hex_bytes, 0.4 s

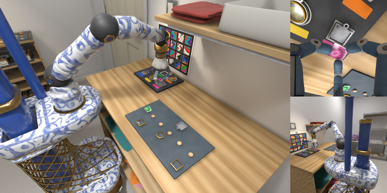R 77 502 782, 0 100 -1, 55 0 -84, 30, tips 0 -22 132, 21 11 132, -22 11 132. Base. Camera 556, -1 63 78, 100 2 0

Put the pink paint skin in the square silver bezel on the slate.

8937CC84A800800800E35800800800800800800800800800800800800
